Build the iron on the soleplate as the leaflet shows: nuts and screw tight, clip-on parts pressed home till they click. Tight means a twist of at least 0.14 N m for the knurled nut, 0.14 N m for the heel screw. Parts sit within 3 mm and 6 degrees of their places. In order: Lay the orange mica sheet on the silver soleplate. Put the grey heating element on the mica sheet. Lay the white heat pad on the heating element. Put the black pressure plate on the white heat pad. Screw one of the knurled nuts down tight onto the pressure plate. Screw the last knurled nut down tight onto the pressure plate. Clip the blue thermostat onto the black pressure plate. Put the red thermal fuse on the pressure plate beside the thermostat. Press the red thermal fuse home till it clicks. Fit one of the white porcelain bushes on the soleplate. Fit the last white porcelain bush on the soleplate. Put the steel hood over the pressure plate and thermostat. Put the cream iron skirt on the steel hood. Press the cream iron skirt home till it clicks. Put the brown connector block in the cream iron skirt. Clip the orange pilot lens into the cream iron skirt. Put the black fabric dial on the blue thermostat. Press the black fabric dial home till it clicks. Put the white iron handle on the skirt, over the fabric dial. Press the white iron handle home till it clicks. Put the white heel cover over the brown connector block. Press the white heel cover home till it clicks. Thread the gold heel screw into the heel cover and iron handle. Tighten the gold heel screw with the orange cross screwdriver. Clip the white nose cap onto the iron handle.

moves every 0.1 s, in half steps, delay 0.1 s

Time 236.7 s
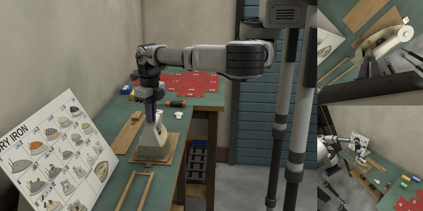C520 R493610518500600500567500574008e553541451

R500504502502622498500
R500504500502624498500e499526496
R502504500502624500500
R502504500502622500500
R500504500500622500500
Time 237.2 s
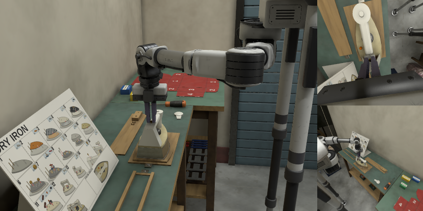C520 R493610518501600501597499477008e553545451

R500504500500622500500
R500504500500622500500
R500504500500624498500
R500504500500624498500
R500504500500622500500
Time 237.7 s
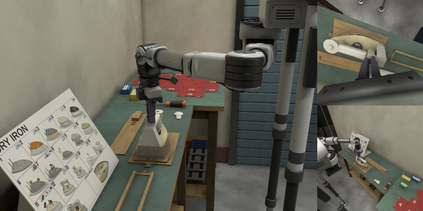C520 R493610518501600500526499404008e552547451

R500504500502618500500
R500504500500600500500
R500504500500574500500
R500504500500540500500
hold
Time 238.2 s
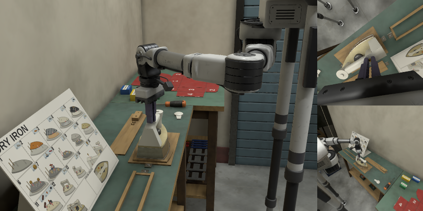C520 R493610518501600500446500416008e552549450

R500504500500504500500
hold
hold
R500500500
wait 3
R500500500500500500507
hold
hold
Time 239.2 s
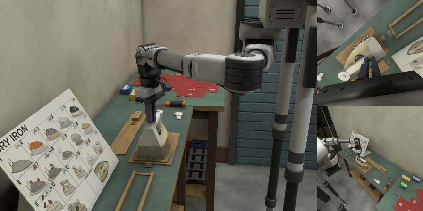C520 R493610518501600499443500418008e552549450

hold
R500500500500498500500
R500502500500480500500
R500504500500456500500
R500504500500424500500
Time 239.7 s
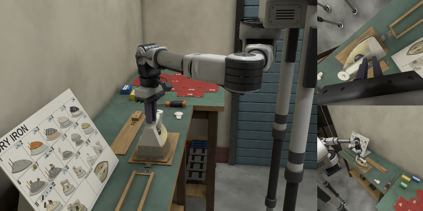C520 R493610518501600499447500415015e552549450

R500502500500398500500
R500500500500382500500
R500498500500378500500
R500498500500378500500
R500500500500378500500
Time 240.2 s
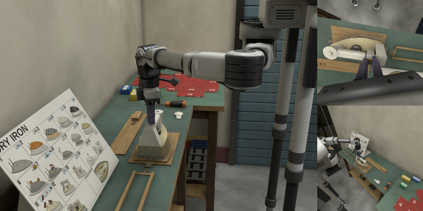C520 R493610518501600500531499405015e552546451

R500500500500378500500e502494500
R500500500500378500500
R500500500500378500500
R500500500500378500500
R500500500500378500500
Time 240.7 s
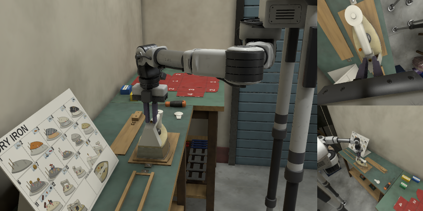C520 R493610518501600500598499483015e553544451

R500500500498378500500
R500500500498378500500
R498500502500378500500e498492502
R500500500500378500500
R500500500500378500500
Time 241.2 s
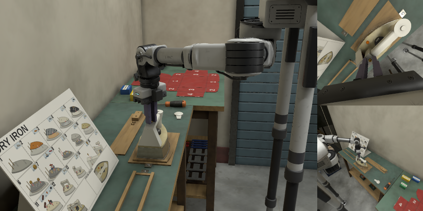C520 R493610518501600500562499579015e553540452

R500498500498378500500
R500500500500378500500
R500500500500378500500
R500500500500378500500
R498498500498378500500
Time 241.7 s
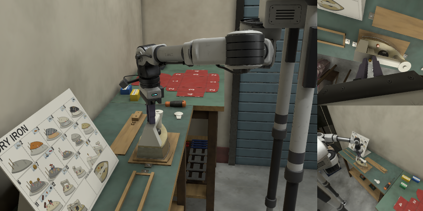C520 R493610518501600500460500592015e553535453

R498500500498380500500e499482504
R500500500498398500500
R500500500500422500492
R500500500500454500500
hold
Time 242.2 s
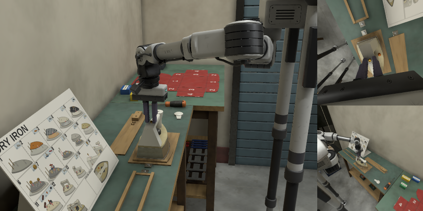C520 R492610518501600500403501522015e552530454

hold
hold
hold
hold
R498500500500520502497
